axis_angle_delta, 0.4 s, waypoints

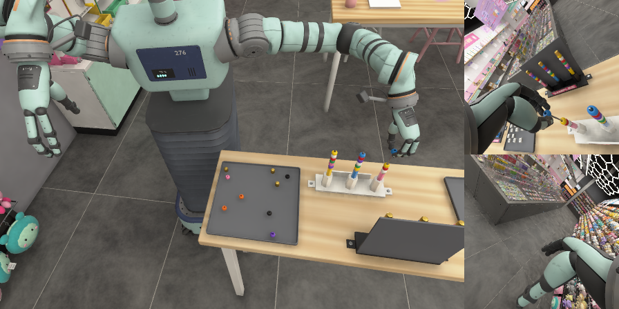R 527 -84 1251, 0 0 -100, 100 0 0, 81, tips 13 -10 103, 18 89 104, 3 90 105. L 396 592 993, 0 0 -100, -92 -38 0, 9, tips 12 -27 104, 20 -50 105, 5 -48 105. Base. Camera 866 248 1592, -62 -9 -78, -3 100 -9

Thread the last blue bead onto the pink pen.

right position: 0.0 0.0 0.0; rotation: -0.97 0.24 -0.01 0.2
left position: -0.1 -0.1 -2.4; rotation: 0.14 -0.73 -0.67 0.5; gripper: 0.8; thumb: 0.0 -0.1 0.0; index: 0.0 0.0 0.0; middle: 0.0 0.1 0.0
base: 0.0 0.0 0.0
